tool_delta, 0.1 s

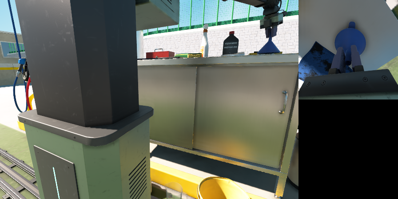R 757 -175 969, 28 95 14, 44 0 -90, 16. Base. Camera 848, 0 22 98, 100 2 0

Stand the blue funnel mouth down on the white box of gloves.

R509500472500500500497 B500500500
